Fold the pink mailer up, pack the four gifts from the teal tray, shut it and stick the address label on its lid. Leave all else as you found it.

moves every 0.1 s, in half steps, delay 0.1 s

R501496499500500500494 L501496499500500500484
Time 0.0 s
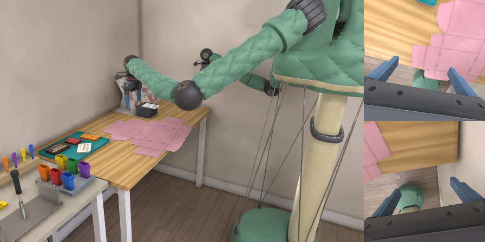C524 R545648748500600501536499593110e659638715 L439639614500600500536500593110e510589509

R489502483501490504500e496490518 L509498492500508500500
R468510459504478510487e502482537 L520502480500522500468
R455514440506466509500 L531514466500534500500
R450516432503462506493 L540530455500536500484
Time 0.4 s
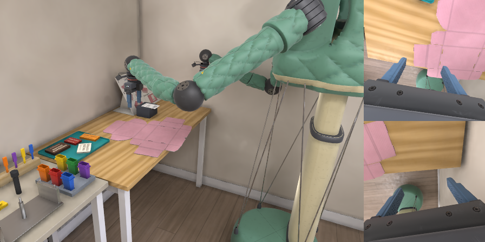C524 R540650743496600502526499596097e660637718 L441639611500600500545500589078e511589506

R446516427501460501500 L546548444500536500500
R446516427501460499493 L550560437500534500487
R448516430501462499500 L554560433501534499500
R448516430501462499493 L556560431501532499487
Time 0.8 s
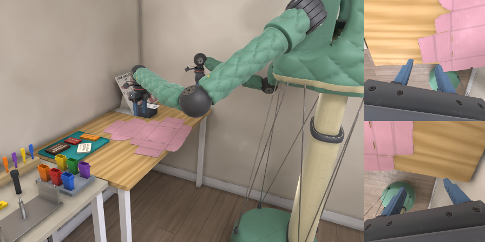C524 R530653730496600503501497600083e654635720 L449648601500600499564501577049e517590494

R450518429499460499500 L556556428500530500500
R448518427499460499493 L557554427500530500487
R448516430499462499500 L557550424500528500500
R447518429500460497493 L559552423500528500488e535486438
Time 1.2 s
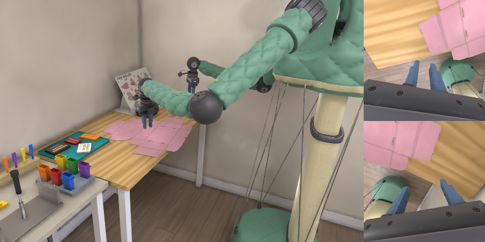C524 R519657715497600502474497597069e644634720 L460661587500600500579500561023e525590479

R450516432500460497500 L556550426500526500500
R448518430499460499493 L557552424500528500489
R450518432499462499500 L556554428500526500500
R450518432500460500493 L557558433500526500500
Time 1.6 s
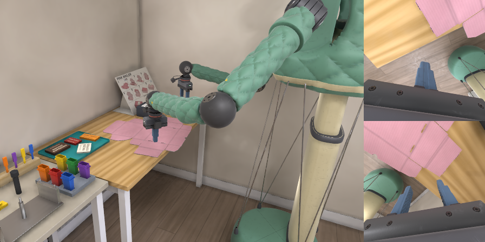C524 R508661701499600501448498585055e632632718 L471672571500600500590500544000e533586465

R448516430500460500500e430490474 L543544450500520500500
R450516432499460499493e430490471 L521520476
R448516430499460499500
R448516433497462500494
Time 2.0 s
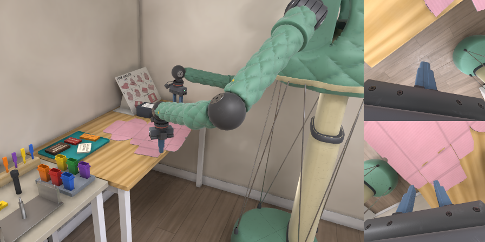C524 R496666684500600501424499564041e620631714 L480681561500600500595500531000e539584457

R448518430499462501500
R448516430499460501493
R447516429499460501500
R450514432500462500493
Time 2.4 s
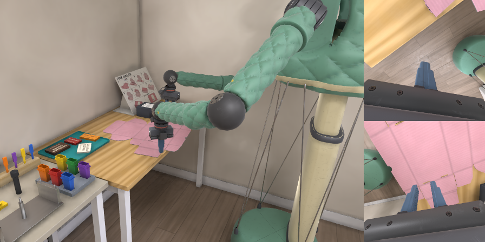C524 R485670670500600500408500540028e607627709 L479681561500600500595500531000e539584457

R450516429500460500500
R450516432499460501493
R448518430499460501500
R450516432499462501494
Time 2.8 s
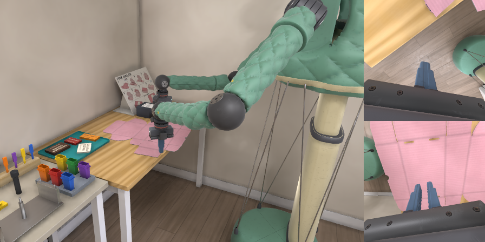C524 R474675655501600500401501513014e594623702 L479681561500600500595500531000e539584457

R448514430499460501500
R450516432499462501494
R448516427500460503500
R448514430500460503500
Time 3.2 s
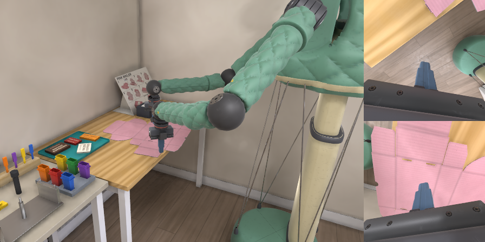C524 R462679641501600500401501485000e581618692 L479681561500600500595500531000e539584457

R464510449499470501500
R483502477
L504496501
hold
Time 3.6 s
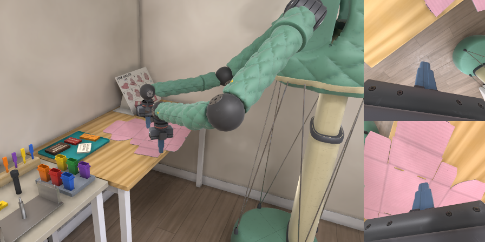C524 R456681632501600500405501468000e572613683 L479681561500600500595500531000e539584457

hold
hold
R503496500
R504494499 L503496500
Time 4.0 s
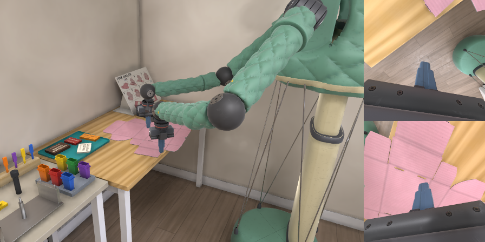C524 R456681632500600499405500469000e572613683 L480681561500600500595500531000e539584457

hold
hold
R503496503
L503496500 B501502497
B502507490
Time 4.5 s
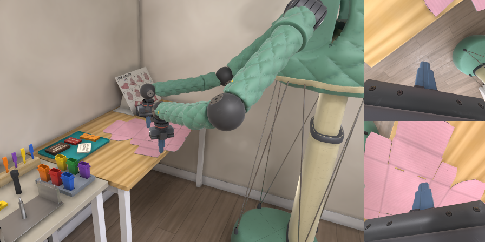C524 R456681632500600500405500469000e572613684 L480681561500600500595500531000e539584457

B504514481
B507520472
B509527462
B511533454
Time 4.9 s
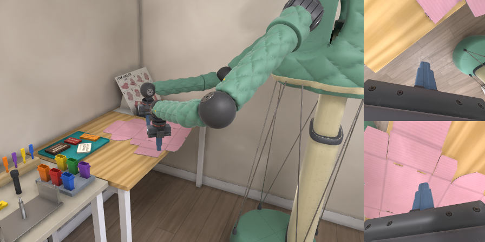C524 R455681638500600499404500474000e573613683 L475681566500600500596500527000e529584459

B514538446
B515541442
B516545437
B517548433
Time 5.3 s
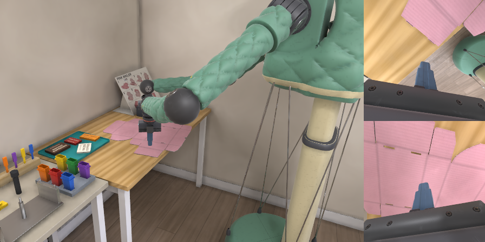C524 R453681652500600500401500486000e577613683 L464681578500600500599500515000e500584467

B518548432
B517546434
B517546435
B516544438
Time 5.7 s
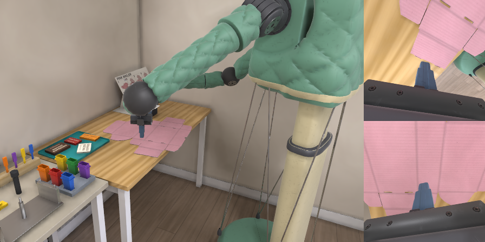C524 R454681678500600500400500507000e581613682 L449681603500600500600500493000e465584485

B515540444
B512534452
B510530458
B508524467
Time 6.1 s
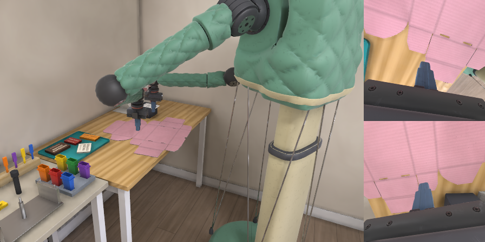C524 R459681697500600499403500523000e585613680 L442681624500600500597500477000e438584504

B506517476
B503509487
hold
hold
